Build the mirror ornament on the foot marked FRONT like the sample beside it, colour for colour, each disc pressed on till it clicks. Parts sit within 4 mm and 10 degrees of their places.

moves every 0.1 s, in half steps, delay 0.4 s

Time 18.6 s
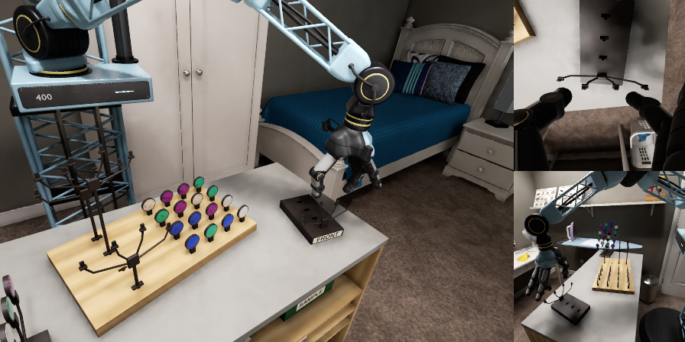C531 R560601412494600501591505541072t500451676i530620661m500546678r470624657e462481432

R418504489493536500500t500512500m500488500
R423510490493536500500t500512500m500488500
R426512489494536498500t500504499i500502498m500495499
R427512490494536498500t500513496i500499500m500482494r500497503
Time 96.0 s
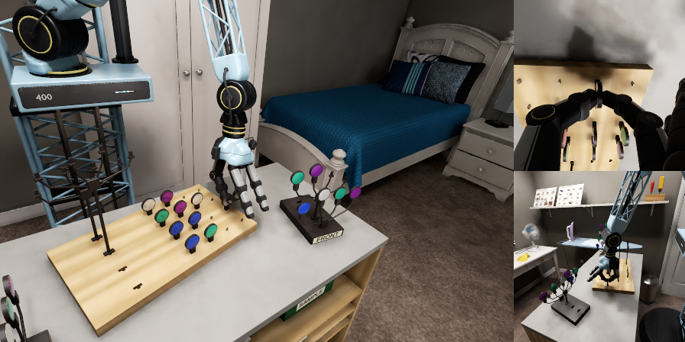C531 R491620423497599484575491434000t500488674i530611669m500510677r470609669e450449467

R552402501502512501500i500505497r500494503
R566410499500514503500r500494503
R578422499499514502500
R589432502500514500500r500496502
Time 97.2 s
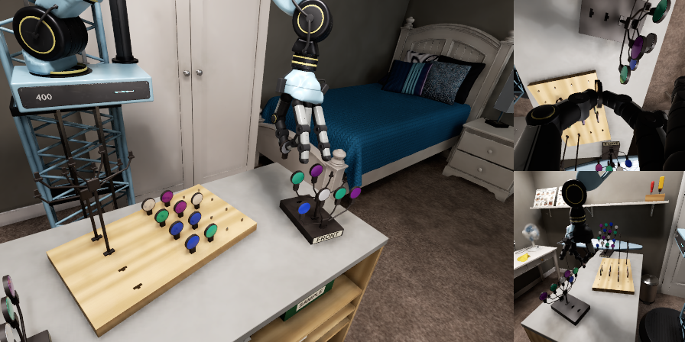C531 R530575424493599486555492417000t500488674i530608670m500510677r470596676e446444474

R573530500501508498500e551574496
R544542501501506498500e536556495
R518538499500504497500
R504526498
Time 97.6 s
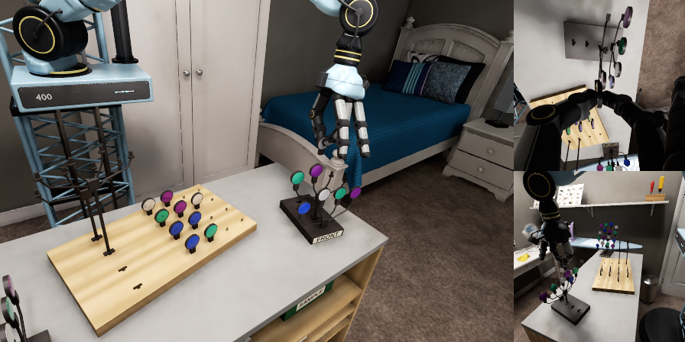C531 R553572424491599486547491412000t500488674i530608670m500510677r470595676e458457473

R498514499
hold
hold
hold
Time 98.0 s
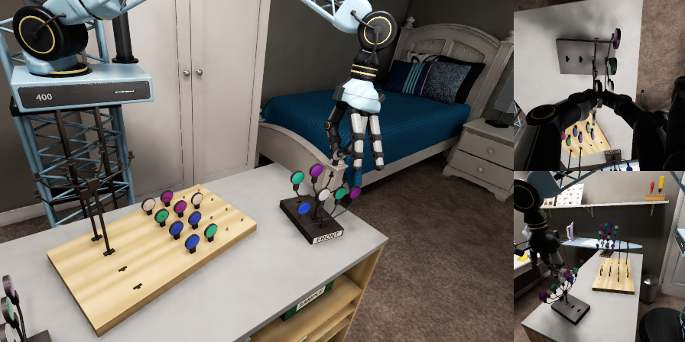C531 R562579424491599486543492410000t500488674i530608670m500510677r470595676e467470472

hold
R497504500
R497508500
R497510500
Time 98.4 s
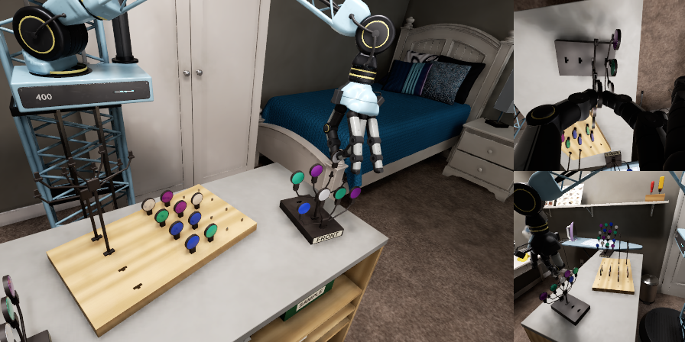C531 R562580424491599486544491410000t500488674i530608670m500510677r470595676e467471472

R497510500
R498510499
R500508500
R500510500
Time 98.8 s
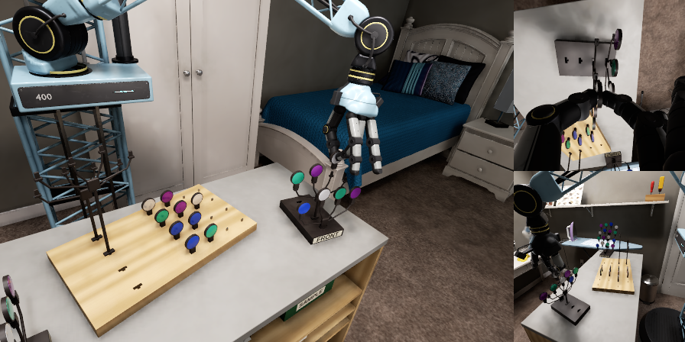C531 R561582424491599486544491410000t500488674i530608670m500510677r470595676e467471472

R500512500
hold
R498502499
hold
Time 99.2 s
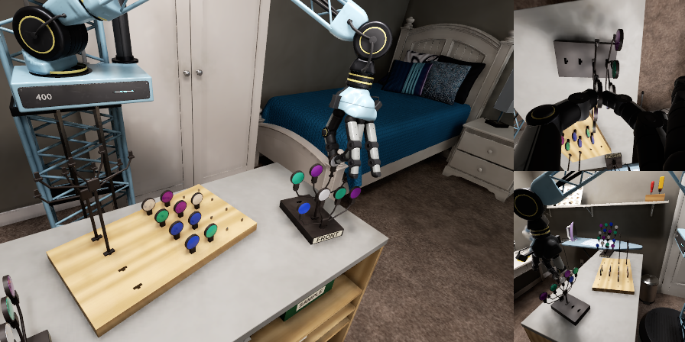C531 R561584424491599486544491410000t500488674i530608670m500510677r470595676e467472472

hold
hold
R503504502
R505510504
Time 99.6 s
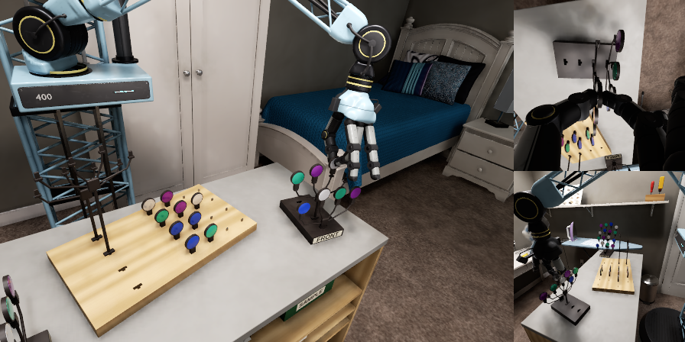C531 R561585424491599486544491410000t500488674i530608670m500510677r470595676e468472472

R505514504
R503514502
R500514500
R498516499
R498516499
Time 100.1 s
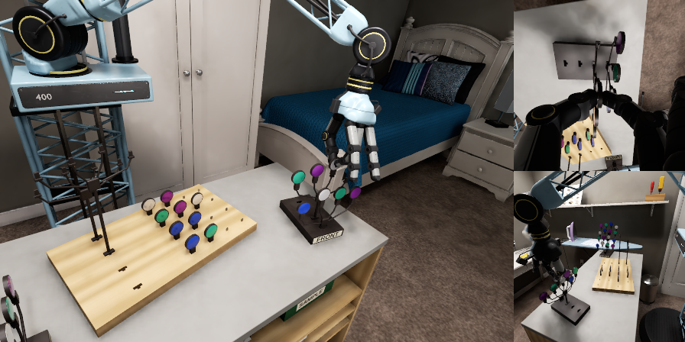C531 R562587424491599486544491410000t500488674i530608670m500510677r470595676e469474472

hold
R498508499
R498500499
R498494499
R500492500
R500492500
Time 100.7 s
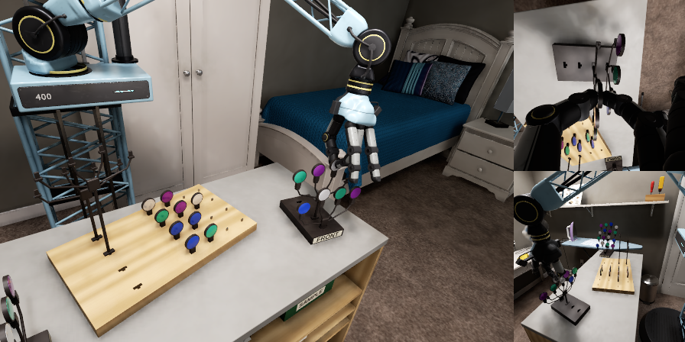C531 R563587425492599486544491410000t500488674i530608670m500510677r470595676e469474472

hold
hold
R500500500t500519491m500470483r500499500
R500504500t500507497m500489495
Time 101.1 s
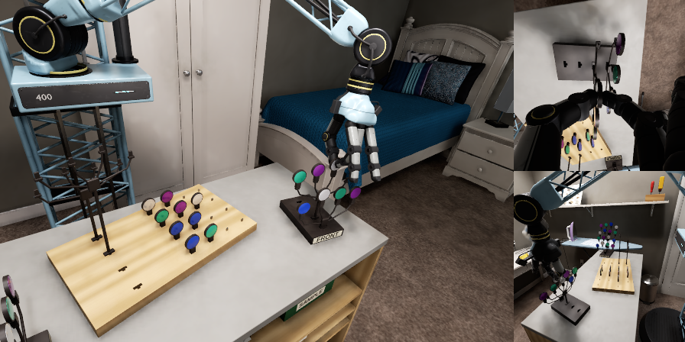C531 R563586425491599486544491410000t500488674i530608670m500510677r470595676e469474472

Rt500499500m500500501r500501500
R498498499m500501500r500501500
R497488500
R497476500t500500499m500500499
R497456500t500497499m500501499
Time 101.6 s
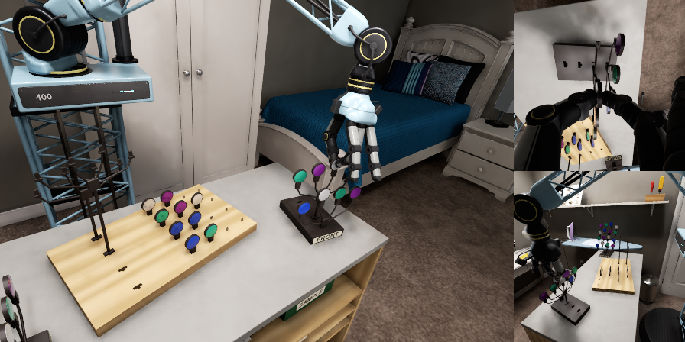C531 R563587424491599486544491410000t500487675i530608670m500510677r470594676e469474472

R494444498t500492500i500505496m500507499r500509495
R476452492500498500500t500491501i500511492m500509500r500517490
R451472488500496500500t500494501m500507501r500517490
R428496483500492500500t500497501i500508494r500516489
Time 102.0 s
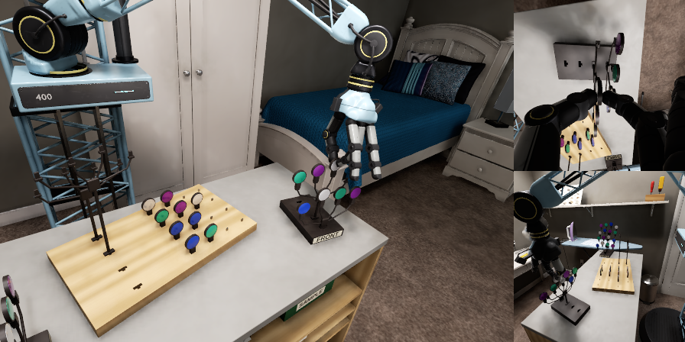C531 R562584425491599486544491410004t500485675i530608670m500513678r470596676e468473472

R411514478502490501500i500505496r500513490
R402528477502490501500i500505496r500510492
R402534477500490500500i500505495
R402536477500488500500i500505495
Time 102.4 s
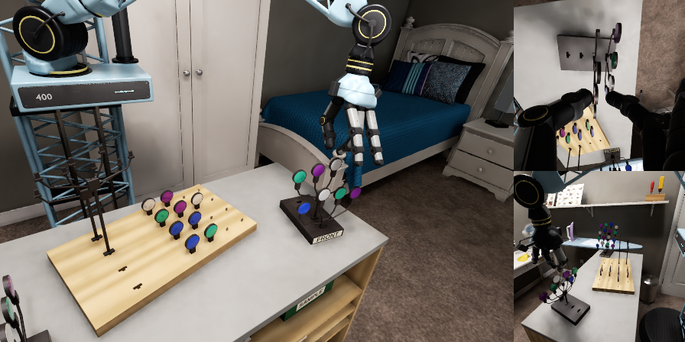C531 R557575423492599486545491411019t500478675i530615666m500520677r470610668e463464472

R402536477500488503500i500505496r500501499
R404538475500488503500i500503497
R404538478500486500500i500503497
R404536478500486500500i500505496
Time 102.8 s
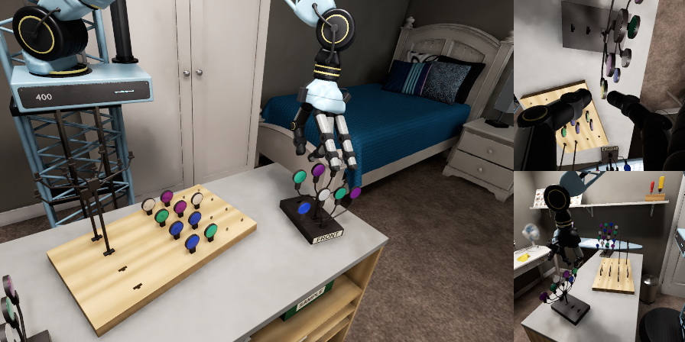C531 R538581418493599486551491415021t500477676i530620661m500521678r470623658e453452471

R402536477500488500500i500503497
R404536475500488500500i500503497e476482482
R402538477502488501500i500505496
R404538478500488503500
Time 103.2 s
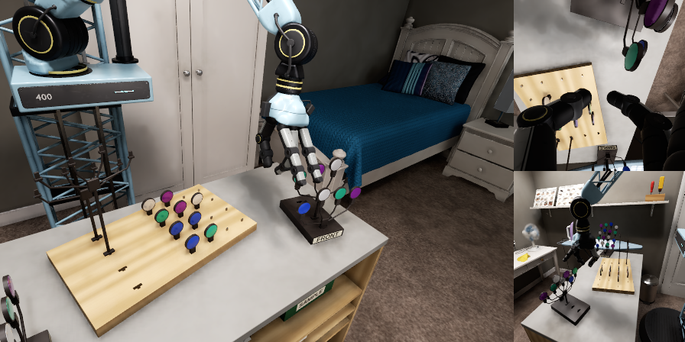C531 R515590413495599485561491421021t500477676i530619662m500521678r470624657e444443467

R405542476499488502500
R410548477500490500500
R417554480500490500500i500503497
R436562485500492500500
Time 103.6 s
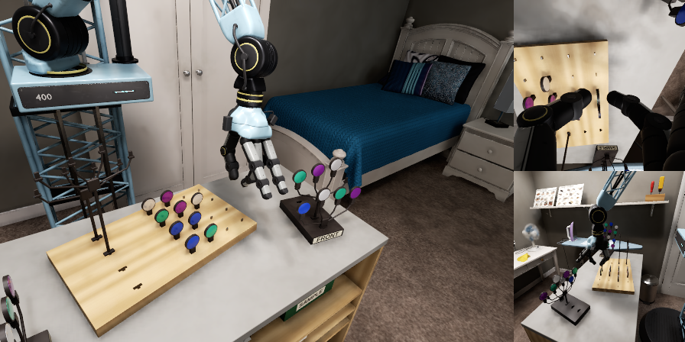C531 R496597408496599485567491426021t500477676i530619662m500521678r470624657e440440463

R459566492500494500500
R481562496
R494550498i500504496
R500534500
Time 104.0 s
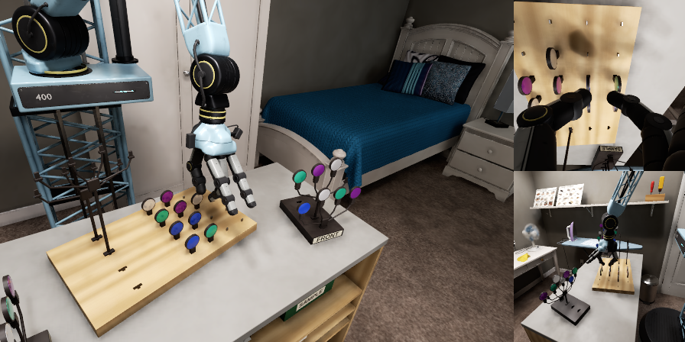C531 R475609403497599484574491433021t500477676i530623659m500521678r470624657e438441454

R502520501
R500508500
hold
hold
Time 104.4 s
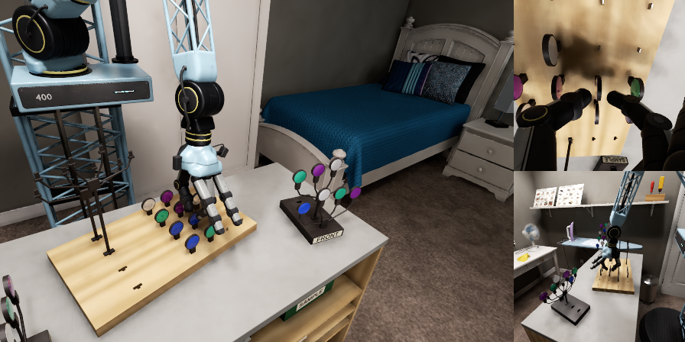C531 R472620402498599484575491434021t500477676i530622659m500521678r470624657e443446450

hold
Rt500503500i500503498m500497500
R500500500t500505500m500496500
Rm500496500
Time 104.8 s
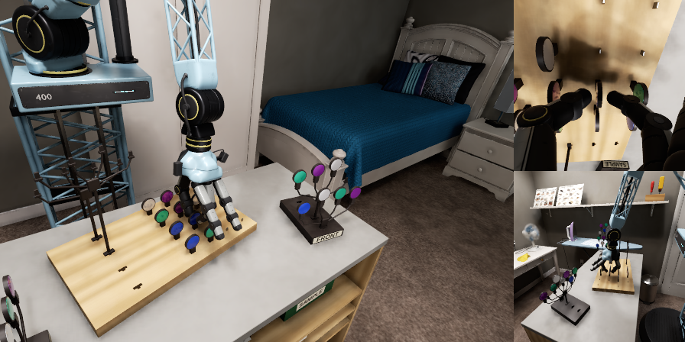C531 R472623402498599484575491434021t500477676i530622659m500521678r470624657e445448449

Rt500505500m500496500
Rt500505500m500496500
Rm500496500
Rt500505500m500495500
Rt500504500m500495500
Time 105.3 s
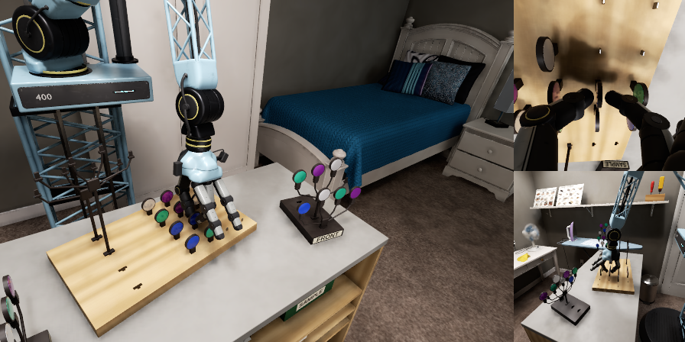C531 R472623402498599484575491434014t500480676i530624657m500518678r470624657e445448449

Rt500502500m500499500
Rt500509496i500497503m500485493r500497502
Rt500519490i500493506m500470483r500493506
Rt500527485i500493506m500460474r500492506
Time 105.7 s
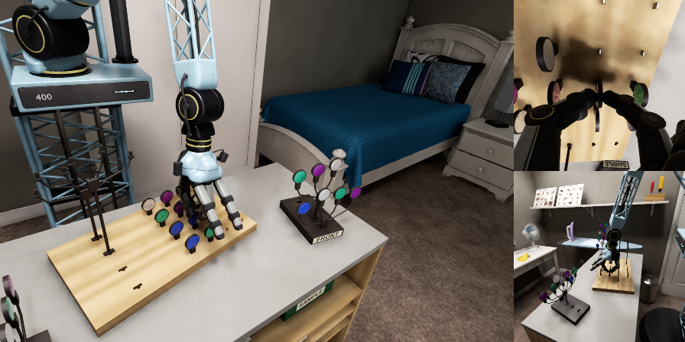C531 R472623402498599484575491434005t500485676i530625657m500513678r470624657e445448449

R500494500i500492506m500461475r500492506
R500484500i500492506r500492506
R505464504i500492506r500492505
R516442509500502500500i500492505r500492505
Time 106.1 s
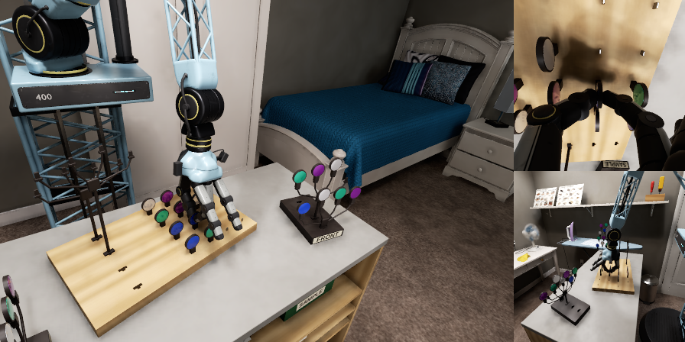C531 R472623402498599484575491434000t500487675i530622659m500511677r470621660e445448449

R534428518500506500500i500492505r500492505
R554426528500506500500i500492505r500492505
R570430537500506503500i500492505r500492505
R579436542500508503500i500493503r500491504
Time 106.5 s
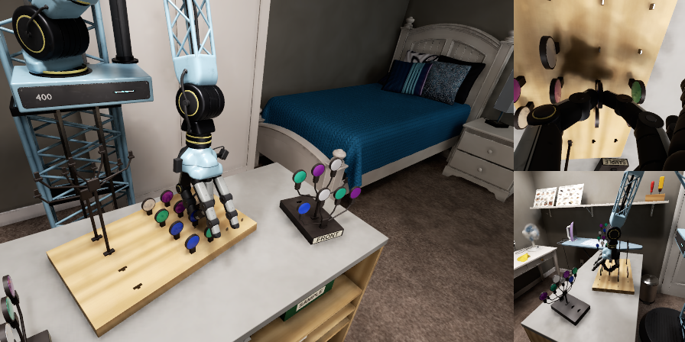C531 R472619402498599484575491434000t500488675i530612667m500511677r470611667e443446450

R582440544500508500500
R584444545500508500500
R583444542500510500500i500497501r500499501
R585444544500510500500
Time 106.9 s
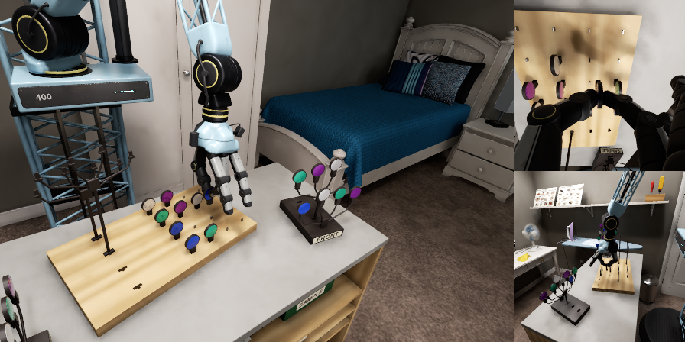C531 R483604408497599484572491431000t500488675i530602673m500511677r470601673e438439460

R585444544500510500500
R585446544500510500500
R586448539500510500500
R587448538500510500500
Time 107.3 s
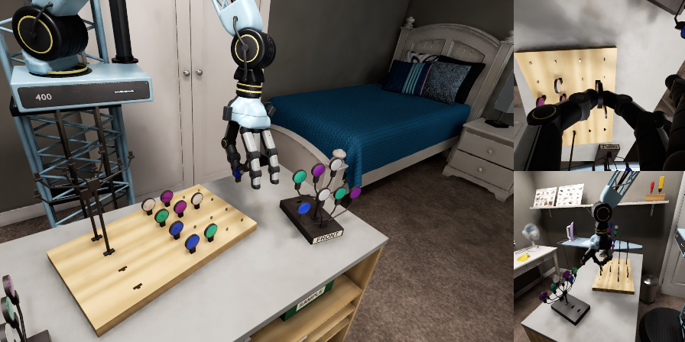C531 R500591418495599484567491426000t500488675i530597675m500511677r470595676e438437470

R591450536500510500500
R593454532500510500500
R598458526501510498500
R600462520500508497500e547548510
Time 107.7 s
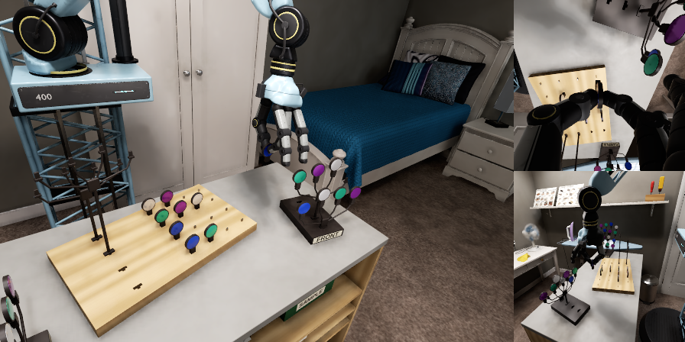C531 R519580427494599485561492421000t500488675i530595676m500511677r470595676e441439476

R601470508498508499500
R607482498500510500500
R606502485501510498500
R600526477501508498500
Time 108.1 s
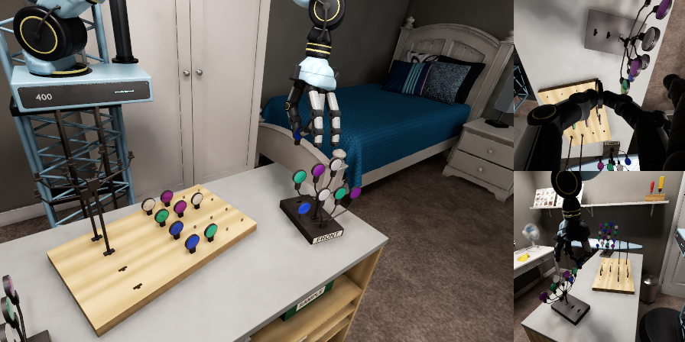C531 R541568435493599486554492416000t500488675i530595676m500511677r470595676e451449480

R580550480498506499500
R560576483498506499500
R538584489500506497500
R519576492
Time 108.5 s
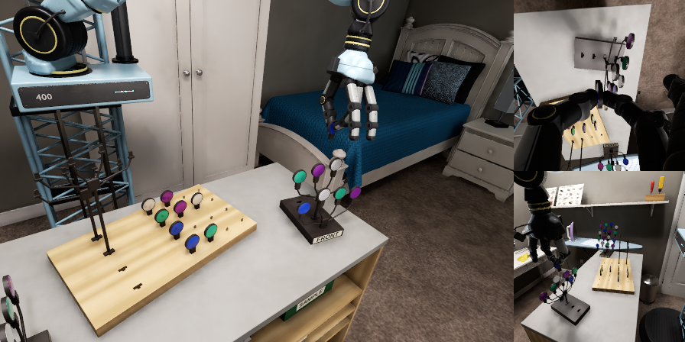C531 R561565434491599486549492413000t500488675i530595676m500511677r470595676e462462478

R506556495500502497500
R500538497
R498520499
R498508499
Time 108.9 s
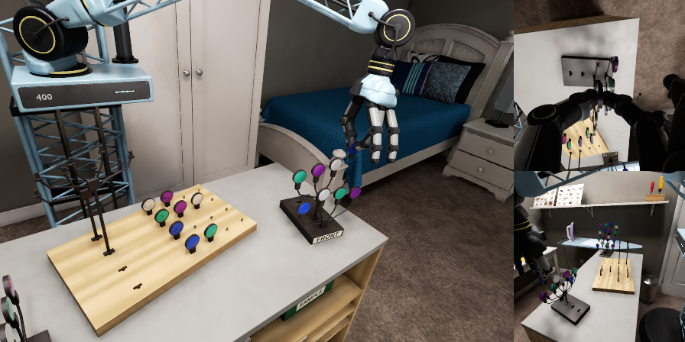C531 R575579431490599486545492411000t500488675i530595676m500511677r470595676e473483472

hold
hold
R497504500
R496508502
